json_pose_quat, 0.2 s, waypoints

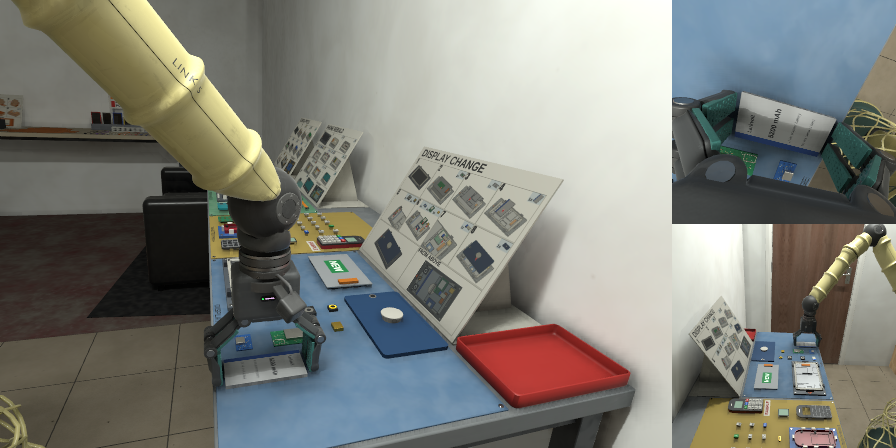R 643 -218 6, 0 0 -100, -100 -7 0, 112. Base. Camera 613 -692 354, 23 93 -29, 97 -23 5
{"arm": {"position": [0.643, -0.218, 0.006], "rotation": [0.002, -0.733, 0.680, 0.000], "gripper": 0.112}, "base": [0.000, 0.000, 0.000]}

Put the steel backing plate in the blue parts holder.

{"arm": {"position": [0.643, -0.216, 0.014], "rotation": [0.003, -0.733, 0.680, 0.000]}}
